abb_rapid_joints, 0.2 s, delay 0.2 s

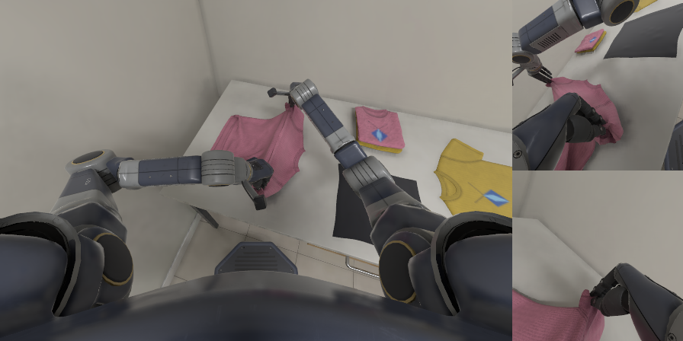R joints 17 56 -52 60 8 -56 43, 733 -157 904, 28 -4 -96, 95 -13 29, 0, tips 13 40 125, 21 50 126, 5 51 125, -13 47 122, -28 49 110. L joints 32 63 -97 124 40 -73 44, 336 -14 899, -2 2 -100, -66 75 3, 0, tips 16 -41 126, 22 -52 126, 5 -48 126, -12 -47 122, -28 -49 110. Torso joints 566. Base. Head 0 60. Camera 101 0 1410, 50 0 -87, 0 -100 0
T_ROB_R: MoveAbsJ [16.9,55.8,-52.1,60.3,7.8,-56.2,42.5], vmax, fine, tool0;
T_ROB_R: g_MoveTo 0.0;
T_ROB_R: Set_thumb [13.3,40.1,124.7];
T_ROB_R: Set_index [21.2,50.4,125.7];
T_ROB_R: Set_middle [4.5,50.5,124.9];
T_ROB_R: Set_ring [-12.5,47.2,121.9];
T_ROB_R: Set_little [-28.0,49.2,109.5];
T_ROB_L: MoveAbsJ [32.5,63.3,-97.2,123.8,40.0,-72.8,43.7], vmax, fine, tool0;
T_ROB_L: g_MoveTo 0.0;
T_ROB_L: Set_thumb [15.7,-40.6,125.8];
T_ROB_L: Set_index [22.3,-52.3,126.3];
T_ROB_L: Set_middle [4.8,-47.6,125.8];
T_ROB_L: Set_ring [-12.4,-46.9,122.0];
T_ROB_L: Set_little [-28.0,-49.2,109.6];
Set_torso [566.3];
Set_base [0.0,0.0,0.0];
Set_head [-0.1,60.1];

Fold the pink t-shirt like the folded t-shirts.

T_ROB_R: MoveAbsJ [20.4,50.9,-55.1,66.7,-8.7,-47.3,53.0], vmax, fine, tool0;
T_ROB_R: g_MoveTo 0.2;
T_ROB_R: Set_thumb [20.0,76.2,105.3];
T_ROB_R: Set_index [18.4,29.8,115.1];
T_ROB_R: Set_middle [4.9,40.9,119.8];
T_ROB_R: Set_little [-27.5,49.6,109.5];
T_ROB_L: MoveAbsJ [28.0,66.4,-91.2,120.2,47.3,-75.9,42.1], vmax, fine, tool0;
T_ROB_L: Set_thumb [19.8,-80.0,105.9];
T_ROB_L: Set_index [18.3,-27.7,115.1];
T_ROB_L: Set_middle [5.3,-37.2,120.2];
T_ROB_L: Set_ring [-12.4,-47.4,122.0];
T_ROB_L: Set_little [-27.6,-49.6,109.5];
Set_head [0.0,59.9];
